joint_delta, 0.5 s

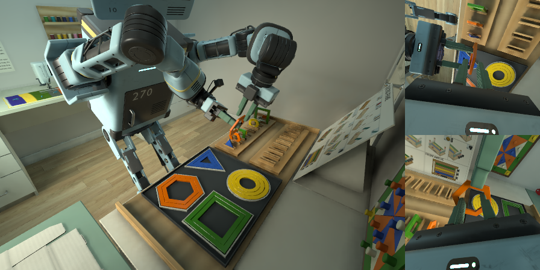R joints 141 -8 -123 115 -141 93 106, 504 48 952, 94 0 -35, 18 -86 48, 33. L joints 131 11 -99 66 120 -101 146, 527 53 994, -34 -1 -94, 94 0 -34, 20. Torso joints 385. Base. Camera 790 -460 1253, -56 65 -51, 76 65 -1

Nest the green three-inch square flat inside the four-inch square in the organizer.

R511674504588598339406504 L512619497639448509306500
